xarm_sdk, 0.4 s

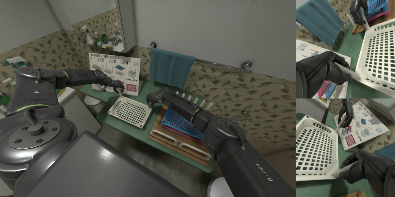R 499 223 108, -1 -2 -100, 49 87 -2, 9, tips 13 28 104, 20 48 104, 5 51 104, -8 36 47, -18 35 42. L 485 471 111, 2 0 -100, -81 59 -2, 9, tips 11 -28 104, 20 -49 105, 5 -51 105, -9 -36 47, -18 -35 43. Base. Head 28 52. Camera 115 35 708, 55 29 -78, 47 -88 0
right.set_servo_cartesian([498.8, 223.0, 107.8, -178.8, -0.1, 150.5])
right.set_gripper_position(91)
right.move_thumb(12.7, 28.3, 103.6)
right.move_index(20.2, 47.7, 104.1)
right.move_middle(4.9, 51.4, 104.4)
right.move_ring(-8.5, 36.3, 47.0)
right.move_little(-18.2, 35.2, 42.4)
left.set_servo_cartesian([485.0, 470.9, 110.9, -179.0, 0.7, -126.3])
left.set_gripper_position(98)
left.move_thumb(11.4, -28.0, 103.7)
left.move_index(20.1, -49.1, 104.5)
left.move_middle(5.1, -50.6, 104.5)
left.move_ring(-8.6, -36.2, 46.8)
left.move_little(-18.2, -34.7, 42.6)
base.move(0.0, 0.0, 0.0)
head.move(28.4, 51.7)

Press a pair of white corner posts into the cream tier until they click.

right.set_servo_cartesian([499.3, 222.8, 106.1, -178.7, -0.1, 150.4])
right.set_gripper_position(0)
right.move_thumb(15.5, 53.4, 92.5)
right.move_index(18.0, 38.1, 100.2)
right.move_middle(4.5, 38.4, 98.4)
right.move_ring(-8.9, 35.8, 46.6)
right.move_little(-17.9, 35.2, 42.4)
left.set_servo_cartesian([485.1, 471.1, 117.4, -179.2, 0.5, -126.4])
left.set_gripper_position(0)
left.move_thumb(15.5, -51.3, 93.6)
left.move_index(17.9, -38.0, 100.0)
left.move_middle(4.5, -38.4, 99.0)
left.move_ring(-9.0, -35.6, 47.2)
left.move_little(-17.9, -34.7, 42.6)
base.move(0.0, 0.1, 0.0)
